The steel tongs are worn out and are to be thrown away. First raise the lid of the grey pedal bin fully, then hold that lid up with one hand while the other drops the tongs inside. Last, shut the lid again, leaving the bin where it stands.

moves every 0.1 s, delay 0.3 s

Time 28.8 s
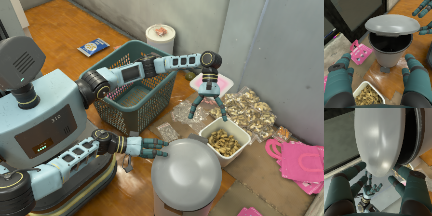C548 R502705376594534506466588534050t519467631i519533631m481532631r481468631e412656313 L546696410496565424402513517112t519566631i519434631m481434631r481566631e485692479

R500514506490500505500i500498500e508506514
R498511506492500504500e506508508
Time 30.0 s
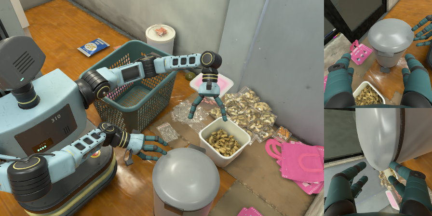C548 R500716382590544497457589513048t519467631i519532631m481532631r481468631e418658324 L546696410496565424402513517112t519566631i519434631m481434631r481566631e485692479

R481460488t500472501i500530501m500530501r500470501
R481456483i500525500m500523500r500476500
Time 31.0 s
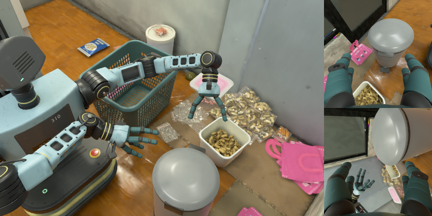C548 R489696377590544497457589513112t519434631i519566631m481566631r481434631e408649313 L546696410496565424402513517112t519566631i519434631m481434631r481566631e485692479

hold
hold
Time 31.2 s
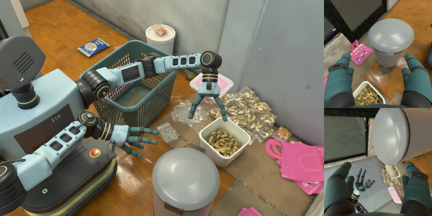C548 R489695377590544497457589513112t519434631i519566631m481566631r481434631e408648313 L546696410496565424402513517112t519566631i519434631m481434631r481566631e485692479

hold
hold
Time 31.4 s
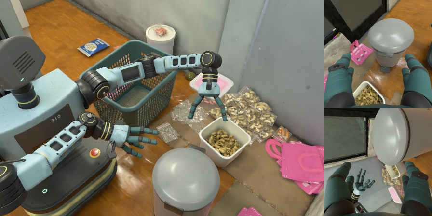C548 R489695377590544497457589513112t519434631i519566631m481566631r481434631e408648313 L546696410496565424402513517112t519566631i519434631m481434631r481566631e485692479

hold
hold
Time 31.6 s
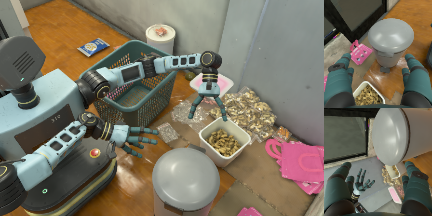C548 R489695377590544497457589513112t519434631i519566631m481566631r481434631e408648313 L546696410496565424402513517112t519566631i519434631m481434631r481566631e485692478

hold
hold
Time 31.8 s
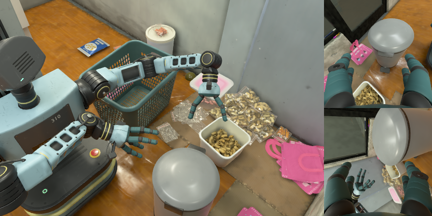C548 R489695377590544497457589513112t519434631i519566631m481566631r481434631e408648313 L546696410496565424402513517112t519566631i519434631m481434631r481566631e485692478

done
